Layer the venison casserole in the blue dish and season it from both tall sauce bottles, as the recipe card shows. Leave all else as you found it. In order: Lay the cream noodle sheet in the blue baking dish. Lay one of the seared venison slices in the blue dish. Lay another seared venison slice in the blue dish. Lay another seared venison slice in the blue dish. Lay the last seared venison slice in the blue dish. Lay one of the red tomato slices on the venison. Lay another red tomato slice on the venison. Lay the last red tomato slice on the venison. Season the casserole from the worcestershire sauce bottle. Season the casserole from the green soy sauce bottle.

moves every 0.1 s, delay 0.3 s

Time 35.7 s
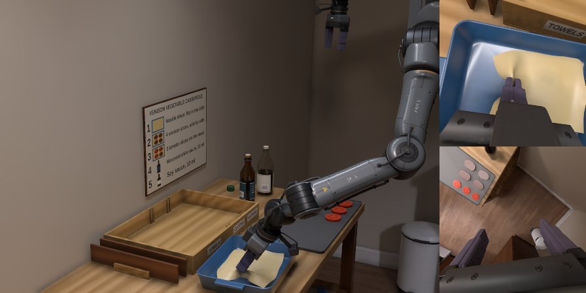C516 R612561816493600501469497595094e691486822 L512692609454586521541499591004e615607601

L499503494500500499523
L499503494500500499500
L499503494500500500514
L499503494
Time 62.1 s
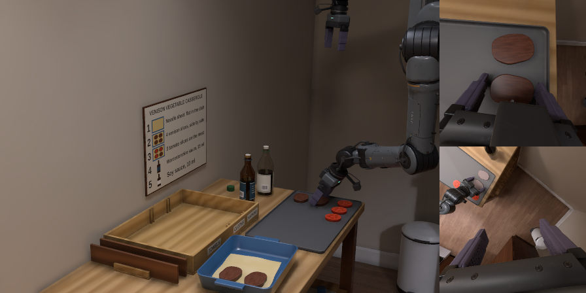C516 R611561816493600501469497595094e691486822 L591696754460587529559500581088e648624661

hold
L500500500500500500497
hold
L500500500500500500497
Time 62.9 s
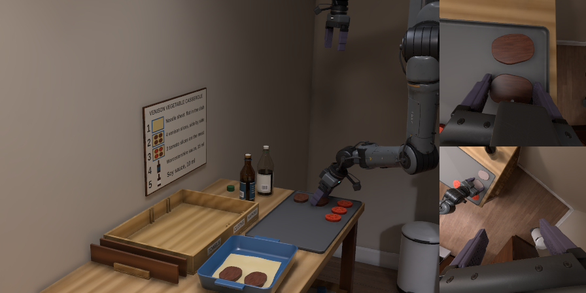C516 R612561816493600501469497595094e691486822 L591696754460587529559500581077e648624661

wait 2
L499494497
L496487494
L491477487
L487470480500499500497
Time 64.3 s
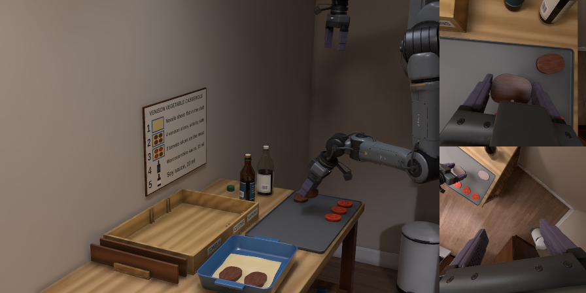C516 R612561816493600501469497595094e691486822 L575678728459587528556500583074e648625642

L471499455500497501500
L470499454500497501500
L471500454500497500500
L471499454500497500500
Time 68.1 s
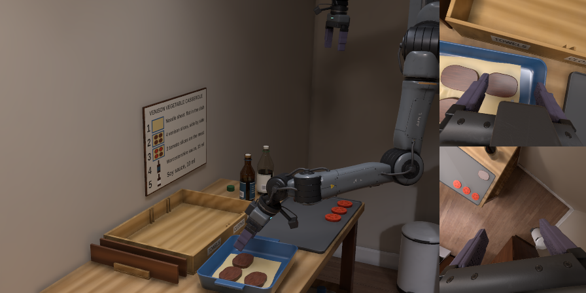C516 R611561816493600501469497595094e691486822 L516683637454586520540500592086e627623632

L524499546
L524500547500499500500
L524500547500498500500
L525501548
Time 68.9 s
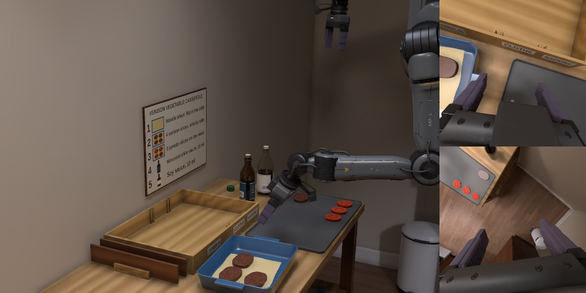C516 R612561816494600501469497595094e691486822 L536677674453586518536500593092e647625636

L524500547
L525501547500498500500
L525501547
L524501547500499500500
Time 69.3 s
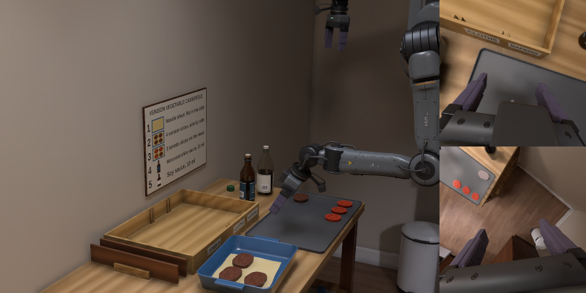C516 R612561816494600501469497595094e691486822 L547678695452586517533500594092e645624632

L524501547500498500500
L525500547500498500500
L525501547
L524503547500499500500
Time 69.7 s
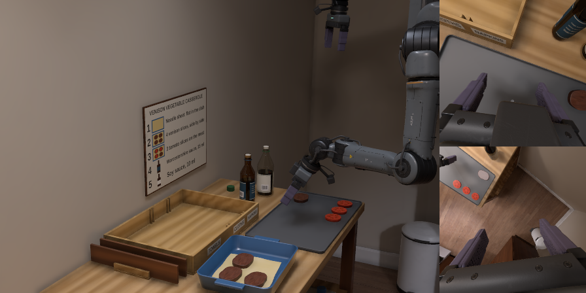C516 R612561816494600501469497595094e691486822 L558678716452586515531500595092e635625636

L524505547
L525506547500499500500
L523508543
L520508539
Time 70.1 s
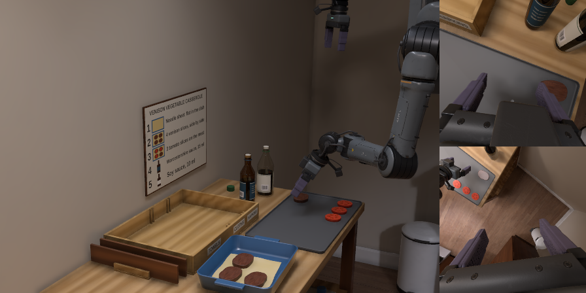C516 R611561816494600501469497595094e691486822 L569679736451586514529501596092e628625651

L515507528
L510504517e501496514
L504502507e498499505
L500501502e499500501
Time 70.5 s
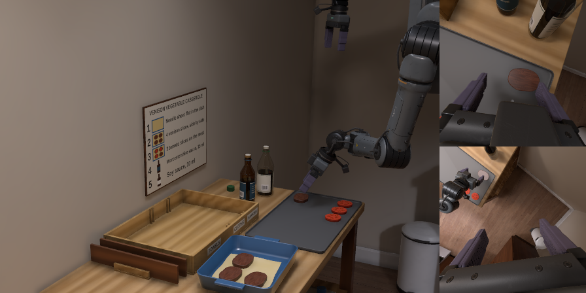C516 R612561816494600501469497595094e691486822 L579682755451586514528501596092e631623669

Le500500499
L500500500
hold
L498503500
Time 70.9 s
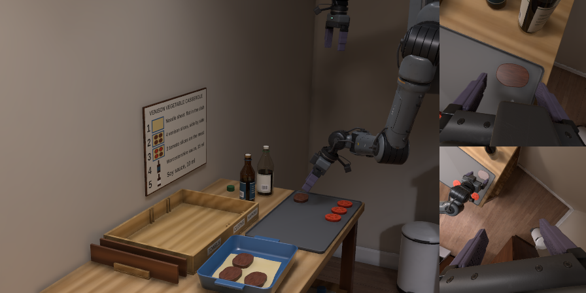C516 R611561816493600501469497595094e691486822 L581683760451586514528501596092e631622673

L496507501
L492513503501500500500e498500501
L489518504e493499500
L488519503e491499500
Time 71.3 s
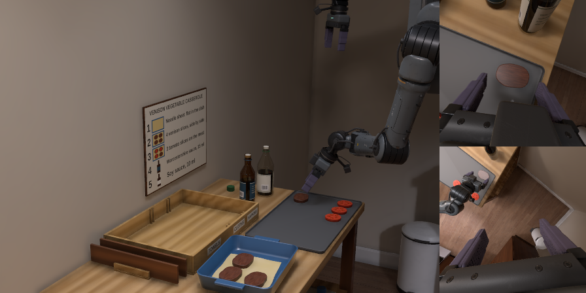C516 R612561816493600501469497595094e691486822 L581684760451586514528501596092e631621673

L490517502500501499500e491498501
L493513502e494498502
L494510502
L498506501
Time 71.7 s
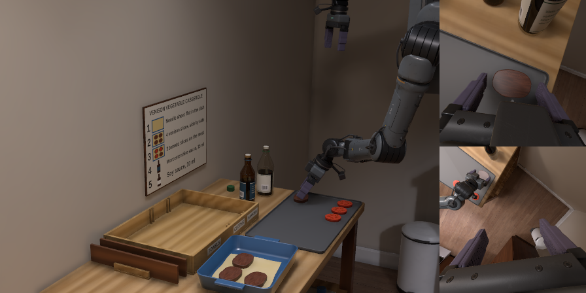C516 R611561816493600501469497595094e691486822 L576692761451586514528500596092e629621674

hold
hold
L500500500500500500477
hold
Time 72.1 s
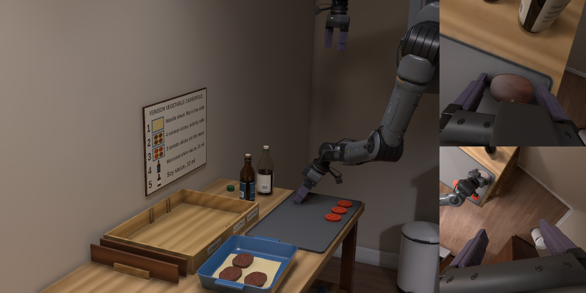C516 R612561816493600501469497595094e691486822 L574696762452586515529500596092e627620676

hold
hold
hold
hold
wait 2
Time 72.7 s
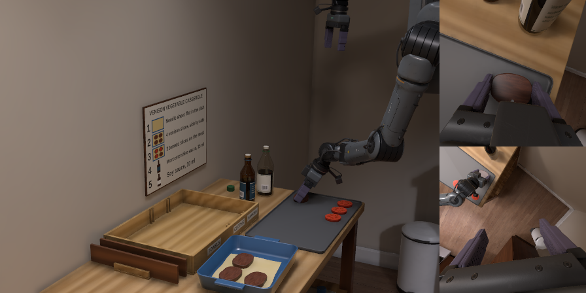C516 R612561816493600501469497595094e691486822 L574696762452586515529500596072e627620676

L499494497500500500496
L497487493
L495477485
L493469477
L489469466
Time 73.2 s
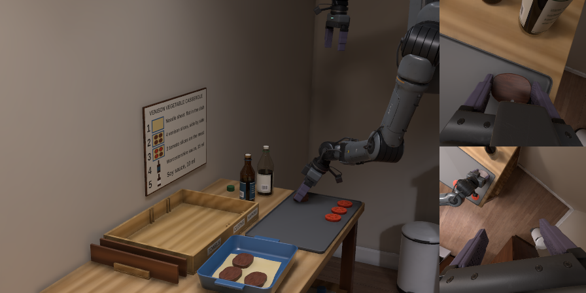C516 R612561816493600501469497595094e691486822 L574693760452586515529500596071e626621673

L486474458500500500490
L485484453500501500490
L485493453500501500507
L491498471
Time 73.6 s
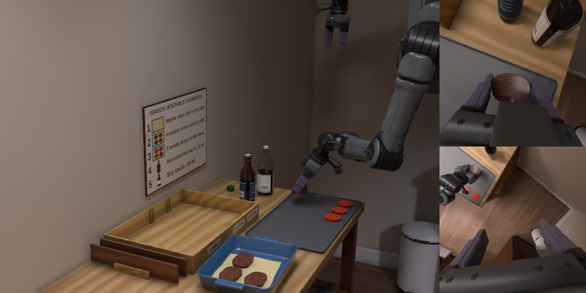C516 R612561816493600501469497595094e691486822 L570681749452586515529499596063e623623662

L497499491
hold
L499500500
hold
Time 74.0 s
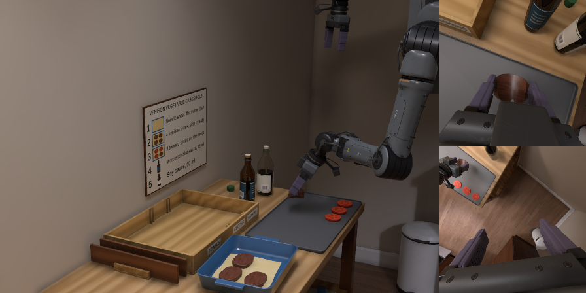C516 R611561816493600500469497595094e691486822 L565678734452586516530499595063e624624645

hold
L498500494
L496500486
L492500473500501500500
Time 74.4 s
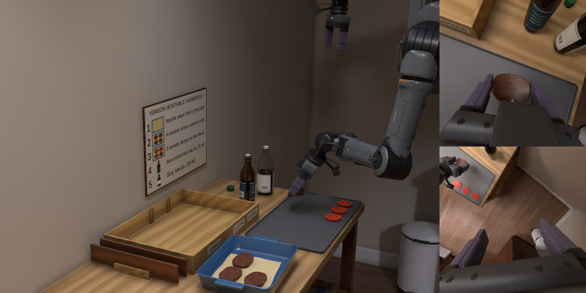C516 R612561816493600501469497595094e691486822 L565678734452586516530499595070e623624645

L488500462
L486499454500502500500
L485499451500502500500
L484499449
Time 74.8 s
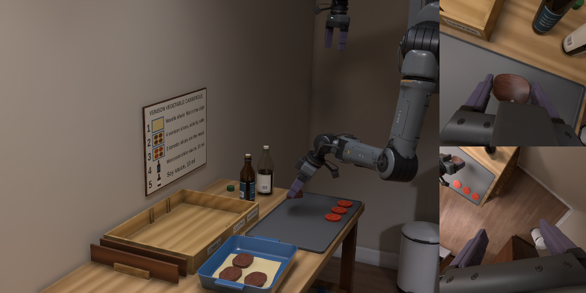C516 R612561816493600501469497595094e691486822 L562678725452586516531499595071e626624640

L483500449500501500500
L484500449500502500500
L484499449500502500500
L484499449500502500500
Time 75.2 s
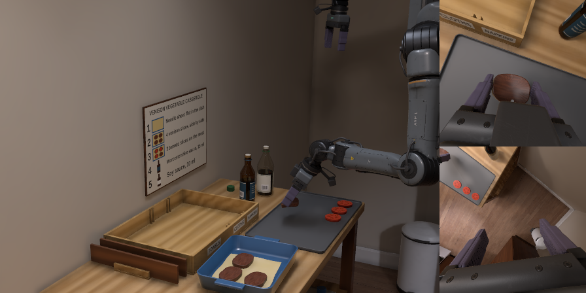C516 R612561816493600501469497595094e691486822 L555678704453586517533499594071e637623627

L483499448
L484499448499501500500
L484500449499502500500e500500500
L484500449e493500497
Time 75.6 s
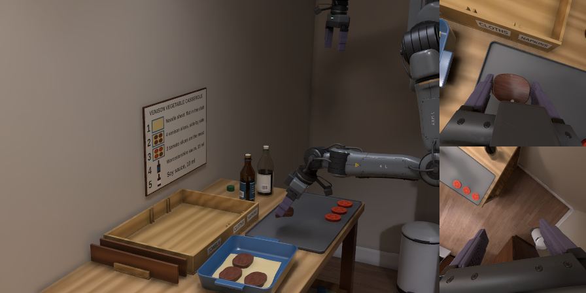C516 R612561816493600501469497595094e691486822 L548677681453587519536499593071e650622625

L484499448500501500500
L484499449500502500500
L484500449
L484502450499501499500
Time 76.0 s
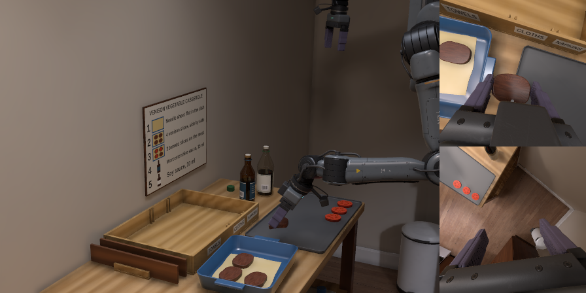C516 R612561816493600501469497595094e691486822 L541677659454587519538500593071e651622625

L486508453499501499500
L488519463500501500500
L492529472
L495531481
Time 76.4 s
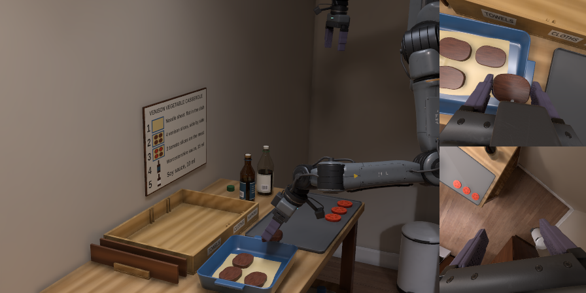C516 R612561816493600501469497595094e691486822 L534678637455587519540500592070e644621619

L496527488
L498520494
L500514498500500500516
hold
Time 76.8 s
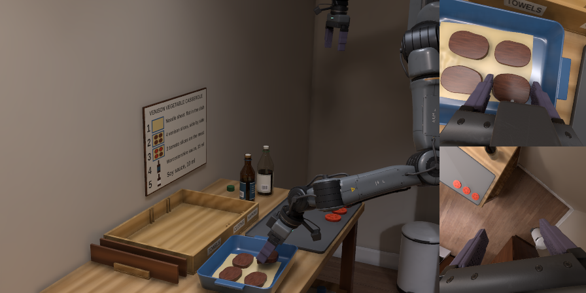C516 R612561816493600501469497595094e691486822 L530690625455587520540500591070e638619615

L500502500
hold
hold
hold
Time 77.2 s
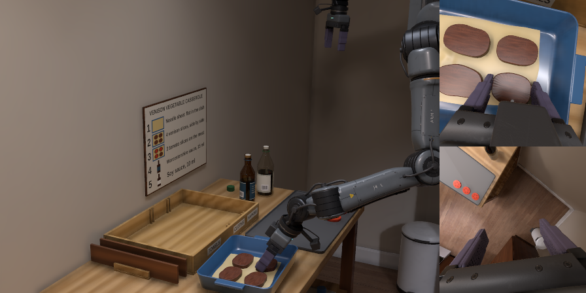C516 R611561816493600501469497595094e691486822 L530695624455587520541500591071e637619615

hold
hold
L501494501
L503487504
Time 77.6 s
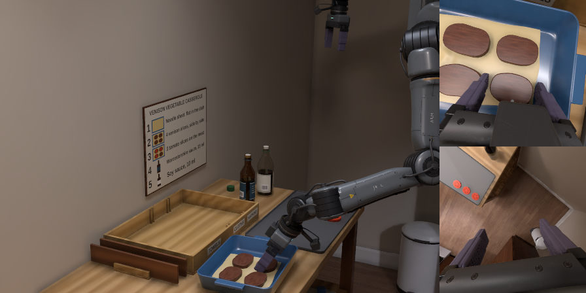C516 R612561816493600501469497595094e691486822 L530695624455587520540500591086e637619615

L507477509500501500500
L511469515500503500484
L518469524500506500500
L525474532500509500500e519502506
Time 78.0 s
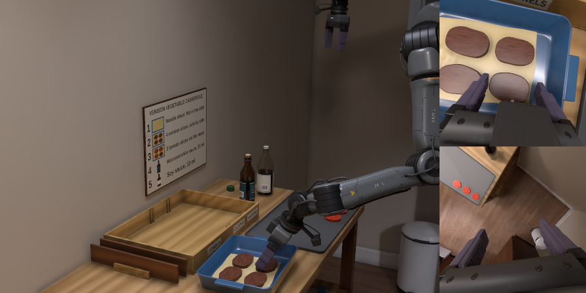C516 R611561816493600501469497595094e691486822 L531691626455587520541500591086e638619614

L531485538500512499500
L532494541500514499500
L533499543500515500500
L534500543500515500500
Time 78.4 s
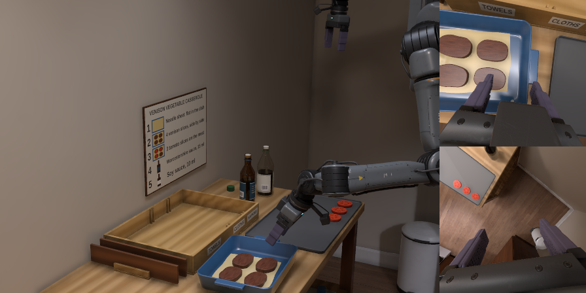C516 R612561816493600501469497595094e691486822 L542678639458587525552500585070e648619616

L534501542500514499500
L533501542500515499500
L534501543500515500500e515499508
L534501542500515500500e515499509
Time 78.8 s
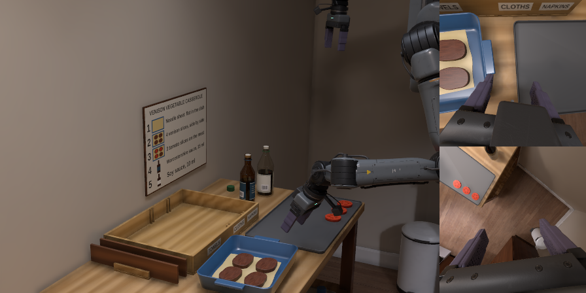C516 R612561816493600501469497595094e691486822 L555678655464587532568501574070e654619617

L534501541500515499500e512499508
L533501541500514499500
L533502541500513500500
L534504542500512500500
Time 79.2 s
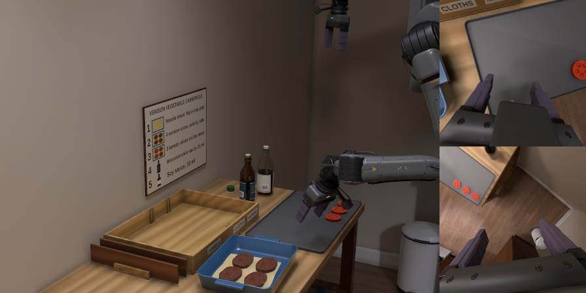C516 R612561816494600501469497595094e691486822 L570678674473588539583500556070e661618620

L534505541500509500500
L533507540500507500500
L530508537500504500500
L525508532500502500500
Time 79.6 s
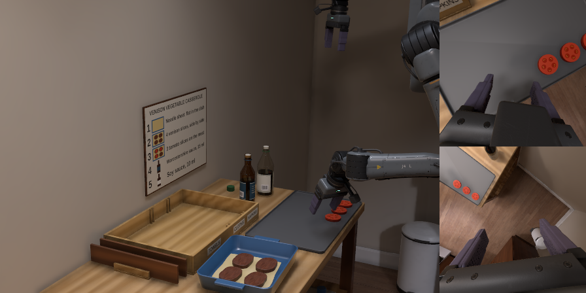C516 R612561816493600501469497595094e691486822 L585679692481588543592500540070e666617623

L518506522
L511504513
L505501506500500500500
hold
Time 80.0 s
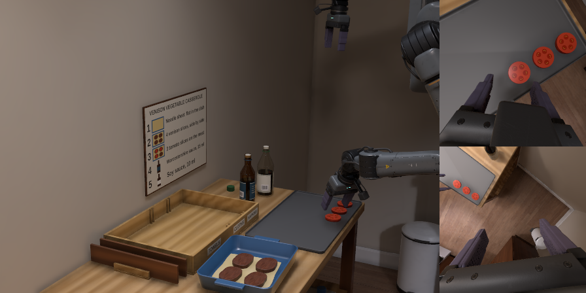C516 R612561816494600501469497595094e691486822 L598683707484588544594500535070e671616625

hold
hold
L499504502500501500500
L498509504
L497514508500502500500
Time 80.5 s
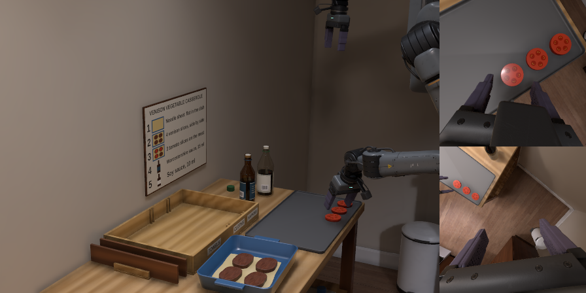C516 R611561816493600501469497595094e691486822 L600683709484588544594500535070e672616625

L497518510500503500500
L496519510
L497518508500501500500
L498514506
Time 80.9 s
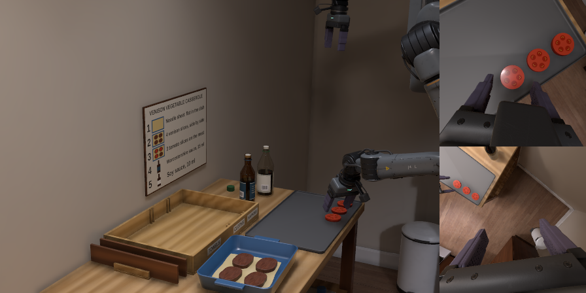C516 R612561816493600501469497595094e691486822 L599687711484588544594500533070e669617626

L498509505
L499505503
hold
hold
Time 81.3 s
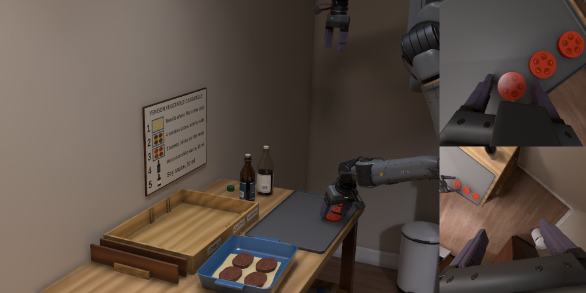C516 R612561816493600501469497595094e691486822 L598695715485588545595500531070e665619629

L500499500500500500478
hold
hold
hold
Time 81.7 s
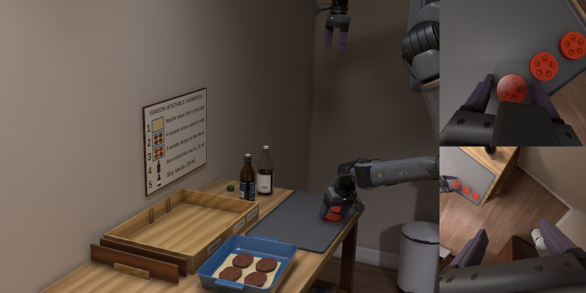C516 R612561816493600501469497595094e691486822 L597696716485588545595500531070e664620629

hold
hold
hold
hold
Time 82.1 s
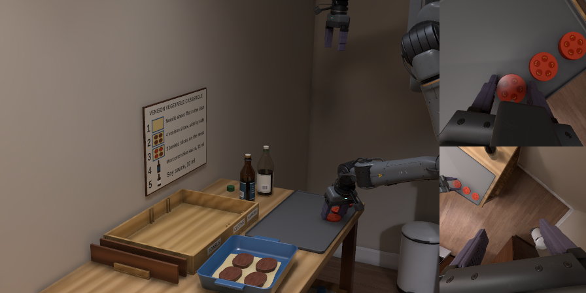C516 R612561816493600501469497595094e691486822 L597696716485588545595500531051e664620629

L498495497
L495487494
L489477488e506499501
L483469482501498500500
L476469473501495500500
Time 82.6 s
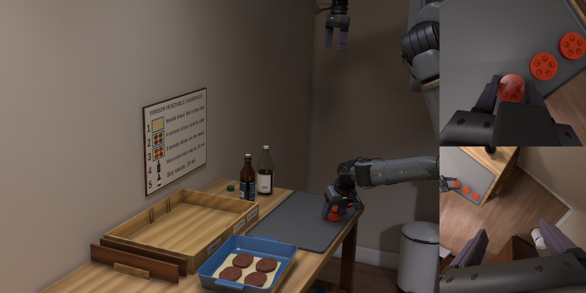C516 R612561816493600501469497595094e691486822 L597694715485588545595500531050e664620629

L470474466500492500500
L465484461500490500500
L463492460501488500500
L462497459501487500500e488504502
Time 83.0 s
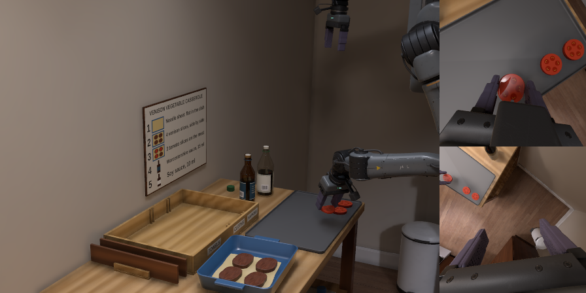C516 R612561816493600501469497595094e691486822 L588681705483588545593500536049e667619630

L462499458500486500500e487504500
L462500458500486501500e484504496
L463500457500487501500e482503494
L463499457500487501500e481503494
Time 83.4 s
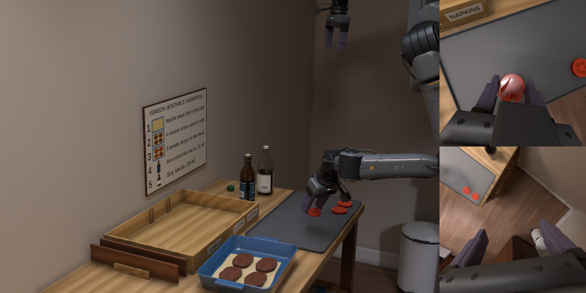C516 R612561816493600501469497595094e691486822 L572678687475587541585500552049e663621631

L462498458500486501500e479502494
L463499458500486500500e478502494
L463499457500487500497e477501494
L462499457500487501496
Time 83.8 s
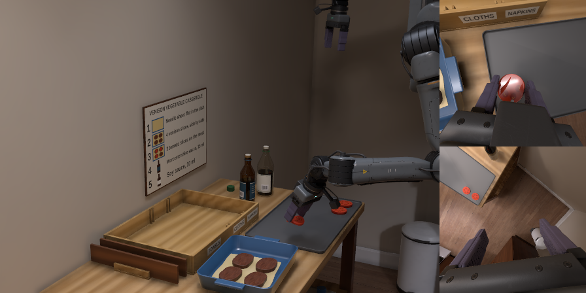C516 R611561816493600501469497595094e691486822 L555678669466587536573501569049e656622629

L463499457500486501509
L464499457500486501500
L464499458500487501500
L463499457501486501500
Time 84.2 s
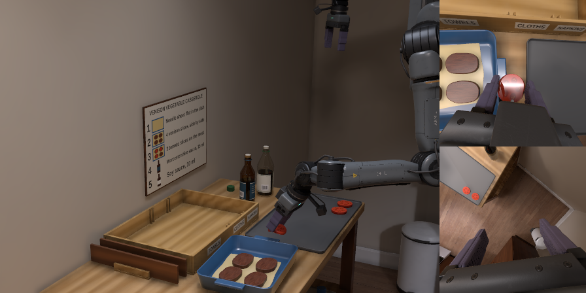C516 R611561816493600501469497595094e691486822 L538678650459587528557500582049e645623626

L465499460501487501497
L480499476500492500500
L494499492
L501501500499500500509
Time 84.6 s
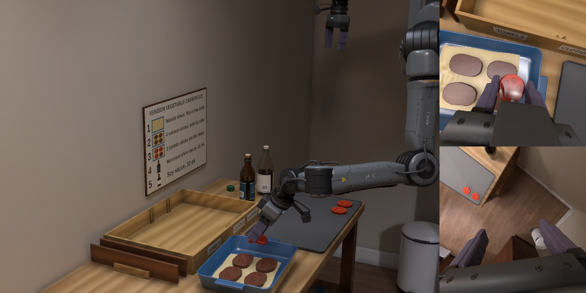C516 R611561816493600501469497595094e691486822 L522677632453586520539499592049e634622623

L501500501499500500497
L500499501500500500500
hold
hold
